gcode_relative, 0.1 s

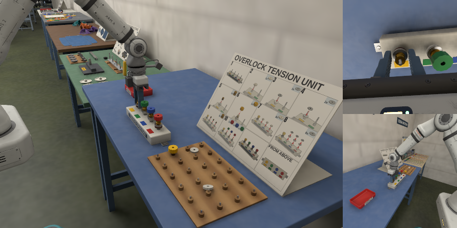R 571 -106 59, -1 0 -100, -19 -98 0, 32. Camera 79 -982 497, 54 72 -44, 80 -60 -1

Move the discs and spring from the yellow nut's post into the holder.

G91 G1 X0.0 Y0.0 Z0.0 A0.0 B0.0 C0.0 S24.2
